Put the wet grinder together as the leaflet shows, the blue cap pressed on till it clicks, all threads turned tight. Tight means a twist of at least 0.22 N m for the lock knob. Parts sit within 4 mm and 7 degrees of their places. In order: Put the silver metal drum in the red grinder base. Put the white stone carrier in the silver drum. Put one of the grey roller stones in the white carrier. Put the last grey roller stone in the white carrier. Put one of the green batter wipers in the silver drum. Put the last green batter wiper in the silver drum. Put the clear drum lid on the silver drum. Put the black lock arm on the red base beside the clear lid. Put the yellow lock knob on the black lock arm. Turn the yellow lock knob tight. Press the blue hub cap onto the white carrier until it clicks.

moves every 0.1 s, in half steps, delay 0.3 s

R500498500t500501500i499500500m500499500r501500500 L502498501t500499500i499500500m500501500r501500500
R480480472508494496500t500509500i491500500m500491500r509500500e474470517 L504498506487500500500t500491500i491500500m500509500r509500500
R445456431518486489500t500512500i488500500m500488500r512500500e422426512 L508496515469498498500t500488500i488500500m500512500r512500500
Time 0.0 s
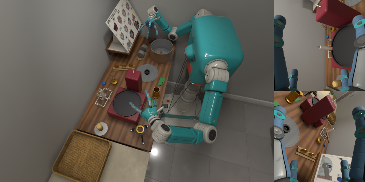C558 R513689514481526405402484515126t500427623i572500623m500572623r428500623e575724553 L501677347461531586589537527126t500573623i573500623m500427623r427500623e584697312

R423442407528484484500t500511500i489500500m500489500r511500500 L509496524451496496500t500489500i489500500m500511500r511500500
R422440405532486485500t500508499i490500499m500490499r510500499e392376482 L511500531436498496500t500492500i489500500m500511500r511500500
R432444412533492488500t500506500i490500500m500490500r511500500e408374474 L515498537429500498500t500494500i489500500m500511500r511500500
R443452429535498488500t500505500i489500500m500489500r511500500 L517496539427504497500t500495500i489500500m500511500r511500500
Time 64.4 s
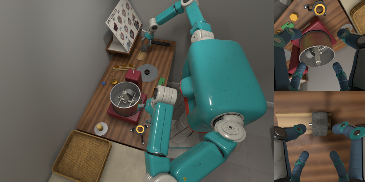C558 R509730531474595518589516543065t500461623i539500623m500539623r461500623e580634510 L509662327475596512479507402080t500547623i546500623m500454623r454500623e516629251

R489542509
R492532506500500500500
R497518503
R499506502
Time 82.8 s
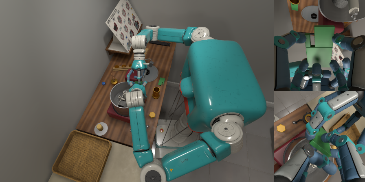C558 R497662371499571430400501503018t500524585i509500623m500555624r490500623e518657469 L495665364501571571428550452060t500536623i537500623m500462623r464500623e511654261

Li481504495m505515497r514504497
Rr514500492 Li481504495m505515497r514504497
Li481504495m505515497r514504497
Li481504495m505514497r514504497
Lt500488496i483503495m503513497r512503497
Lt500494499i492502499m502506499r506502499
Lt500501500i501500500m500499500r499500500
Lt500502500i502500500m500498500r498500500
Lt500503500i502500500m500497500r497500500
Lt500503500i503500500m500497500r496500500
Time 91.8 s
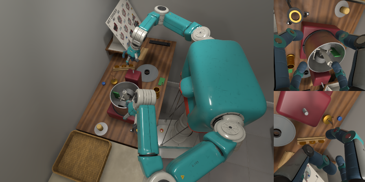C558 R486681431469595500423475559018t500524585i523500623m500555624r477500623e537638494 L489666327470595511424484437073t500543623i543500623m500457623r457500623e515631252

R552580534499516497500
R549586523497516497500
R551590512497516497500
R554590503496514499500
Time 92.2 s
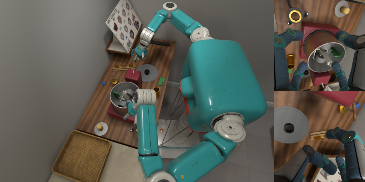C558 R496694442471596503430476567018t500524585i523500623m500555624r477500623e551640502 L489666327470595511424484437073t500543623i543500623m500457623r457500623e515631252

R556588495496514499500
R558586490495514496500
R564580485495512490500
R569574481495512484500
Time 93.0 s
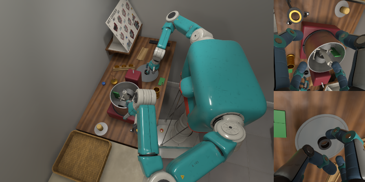C558 R524733440485599502444490582018t500524585i523500623m500555624r477500623e559661503 L489666327470595511424484437073t500543623i543500623m500457623r457500623e515631252

R530506497500504487500
R511500499
hold
hold
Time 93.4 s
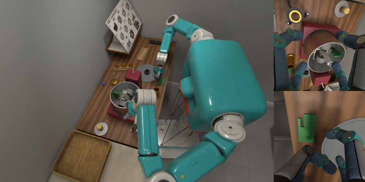C558 R535739438500600500447500585018t500524585i523500623m500555624r477500623e560664503 L489666327470595511424484437073t500543623i543500623m500457623r457500623e515631252

hold
hold
R499498502
hold
hold
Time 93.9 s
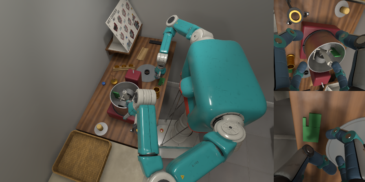C558 R536739438501600501447500585018t500524585i523500623m500555624r477500623e560664502 L489666327470595511424484437073t500543623i543500623m500457623r457500623e515631252

hold
B500500495
B500500483
B500500469
R504498501 B500499466
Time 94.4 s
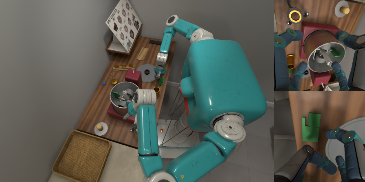C558 R536739438501600501447500585018t500524585i523500623m500555624r477500623e560664503 L488666328470595511424484437073t500543623i543500623m500457623r457500623e515631252

B500498478
hold
hold
hold
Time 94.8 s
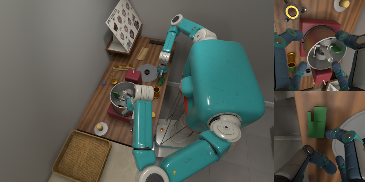C558 R542739442501600501454500589018t500524585i523500623m500555624r477500623e571664504 L486666335471595513420483443073t500543623i543500623m500457623r457500623e506631257

hold
hold
hold
hold
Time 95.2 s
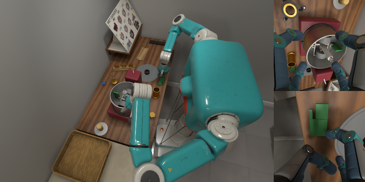C558 R542739442501600501454500589018t500524585i523500623m500555624r477500623e572664504 L486666335471595513419483443073t500543623i543500623m500457623r457500623e506631258

hold
R501526496500502500500t500489517i502500500m500477501r498500500 B500500500
R499554491500504500500t500462534i511500500m500478500r489500500
R501560492t500441534i519500500m500490499r481500500
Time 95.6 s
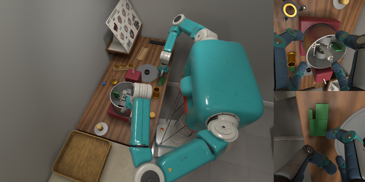C558 R542739442501600501454500589018t500524585i523500623m500555624r477500623e572664504 L486666335471595513419484443073t500543623i543500623m500457623r457500623e506631258

R502550494t500445521i518500500m500502499r482500500
R503544499t500464507m500506499
R500536500
R500520500
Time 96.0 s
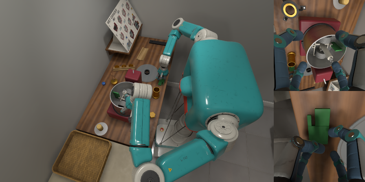C558 R542750441501600501456500590044t500481620i535500624m500538624r465500624e572672501 L486666335471595513419484443073t500543623i543500623m500457623r457500623e506631258

hold
R502498501
hold
Rt500504500i496500500m500496500r504500500 L502494501502502501500
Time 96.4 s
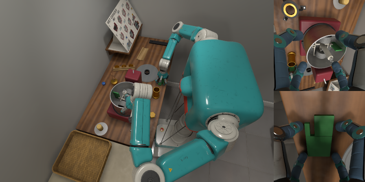C558 R542756440501600501456500590074t500456624i543500623m500543623r457500623e573676500 L486666335471595513419484443073t500543623i543500623m500457623r457500623e506631258

R500498500500502500500t500512500i488500500m500488500r512500500 L507482511508514496500
Rt500512500i488500500m500488500r512500500 L510468522515528492500
Rt500512500i488500500m500488500r512500500 L512460527525540489500
Rt500504498i493500498m500494498r506500498 L513458530533548490500
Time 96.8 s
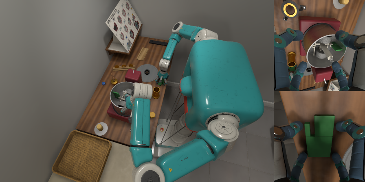C558 R542756440501600501456500590071t500458624i542500623m500542623r458500623e573676500 L486666336472595515418484445073t500543623i543500623m500457623r457500623e506631257

Rt500509497i486500496m500486496r513500496 L513458530538550493500
Rt500514495i480500493m500480493r520500493 L512460529539550498500
Rm500481494 L512460529539546502500
Rm500482495r519500495 L513462532541542503500
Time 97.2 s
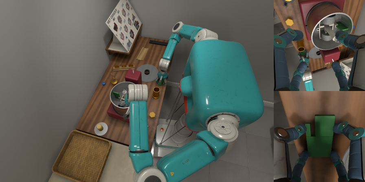C558 R542756440501600501456500590062t500463624i538500624m500538624r462500624e573676500 L489657342487591540404499472073t500543623i543500623m500457623r457500623e508635254

Rr518500495 L512478535531530502500
R502498501500502500500 L511494537520518502500
R502498501 L509512537510508503500
R502494501 L508524534
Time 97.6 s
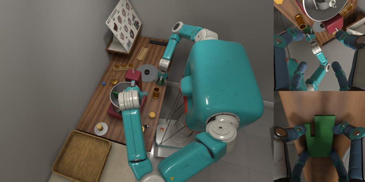C558 R542756440501600501456500590060t500464623i537500623m500537623r464500623e573676500 L492649350504575566400502505073t500543623i543500623m500457623r457500623e508644254

R498476499499498502500 L505518518500500500500
R491454501499494508500
R469432505502484520500e494458517 L502498501
R446416510505472531500e490446518
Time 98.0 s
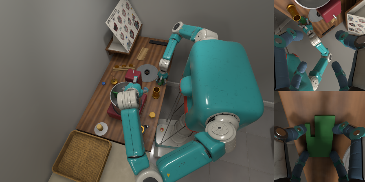C558 R542755440501600501457500590059t500464623i537500623m500536623r464500623e573675500 L493653357507571570401500511073t500543623i543500623m500457623r457500623e506648258

R435406512511458531500e480440515
R436400510515448524500e472434510 L501498498
R439394505519438513500
R447394502520432504500
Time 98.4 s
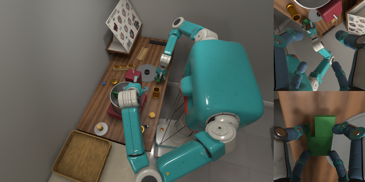C558 R533740442484599502444489582058t500464623i537500623m500535623r465500623e570664504 L493653358507571570401500510073t500543623i543500623m500457623r457500623e506648258

R456396494519426500500
R464404488520426498500
R473410481519426500500
R478414472519426500500
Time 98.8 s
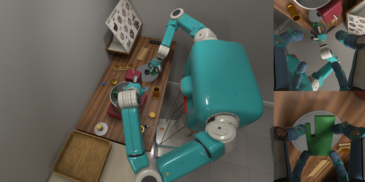C558 R518715443474596504411474538058t500464623i537500623m500535623r465500623e563648504 L493653358507571570401500510073t500543623i543500623m500457623r457500623e506648258

R485420461519426500500
R488426454517426499500
R492434447517426499500
R495442439517426499500
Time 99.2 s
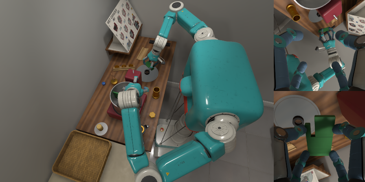C558 R513698438472596503404473488058t500464623i537500623m500535623r465500623e556638502 L493653358507571570401500510073t500543623i543500623m500457623r457500623e506648258

R495450431515424501500e442476458
R493458426514424502500e442476453
R491464424514426502500i482499495m501484496r516499496e439484448
R492470422513426504500i482499495m501484496r516499496
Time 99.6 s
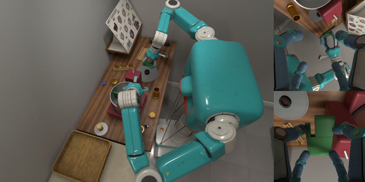C558 R511685426472596499426478436058t500464623i537500623m500535623r465500623e545632495 L493653358507571570401500510073t500543623i543500623m500457623r457500623e506648258

R489474418515426507500i482499495m501484496r516499496
R486476415513426506500i482499495m501484495r516499495
R481476412506426506500i482499495m502484495r516499495
R476476412496426507500i482499495m502484495r516499495
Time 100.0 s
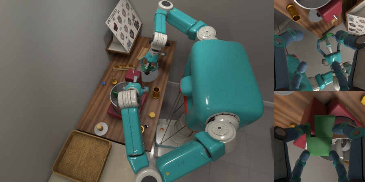C558 R509678409472596493473485405058t500464623i537500623m500535623r465500623e532629482 L493653358507571570401500510073t500543623i543500623m500457623r457500623e506648258

R474476418479430506500i482499495m502484495r516499495
R474478426463438503500i482499495m502484495r516499495
R474476437451448503500i482498495m502484495r516498495
R475472448446456503500i482498495m502484495r516498495
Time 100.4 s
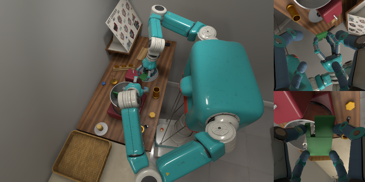C558 R504673389475595479529486405058t500464623i537500623m500535623r465500623e524631472 L493653357507571570401500510073t500543623i543500623m500457623r457500623e506648258

R479474462453468503500i482498495m502484495r516498495
R485478474463480503500i482498495m502484495r516498495
R492486487480490502500i482498495m502484495r516498495
R499494496493496502500i482498495m502484495r516498495
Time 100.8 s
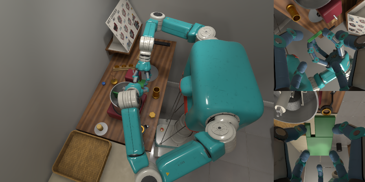C558 R498668374490577437561455435058t500464623i537500623m500535623r465500623e526644474 L493653358507571570401500510073t500543623i543500623m500457623r457500623e506648258

R503496499i482498495m502484495r516498495
Ri482498495m502484495r516498495
Ri482498495m502484495r516498495
Ri482498495m503484495r516498495
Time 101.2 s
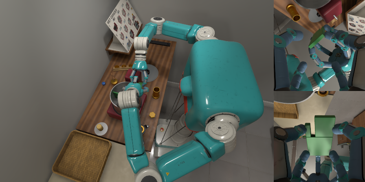C558 R497666372493570429565450443058t500464623i537500623m500535623r465500623e526647475 L493653358507571570401500510073t500543623i543500623m500457623r457500623e506648258

R504498499i482498495m503484495r516498495
Ri482498495m503484495r516498495
Ri482498495m503484495r516498495
Ri482498495m503484495r516498495
Ri482498495m503484495r516498495
Ri482498495m503484495r516498495
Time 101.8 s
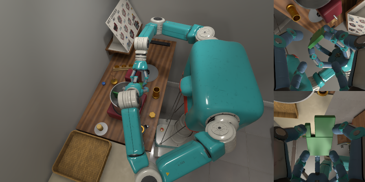C558 R497666372493571430565450443058t500464623i537500623m500535623r465500623e526647475 L493653358507571570401500510073t500543623i543500623m500457623r457500623e506648258

Ri482498495m503484496r516498496 Lt500493501i496500501m500492500r504500501
Ri482498495m503484496r516498496 Lt500495502
Ri482498495m503484496r516498496 Lt500494501i496500501m500492500r504500501
Ri482498495m503484495r516498495 Lt500486497i495500501m500493500r505500501
Ri482498495m503484495r515498495 Lt500485496i495500500m500494500r505500500
Ri482498495m503484495r515497495 Lt500485495i494500500r506500500
Ri482497495m503484495r515497495 Lt500487495i494500500r506500500
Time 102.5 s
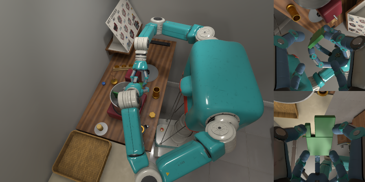C558 R497666372493571430565450443058t500464623i537500623m500535623r465500623e526647475 L493653358507571570401500510074t500537624i540500624m500449623r461500624e506648258

Ri482497495m503484496r515497496 Lt500489496i495500500r506500500
Ri482497495m503484496r515497496 Lt500490497i494500500r506500500
Ri482497495m503485496r515497496 Lt500491497i494500500r506500500
Ri482497495m503485496r515497496 Lt500492496i494500499r506500499
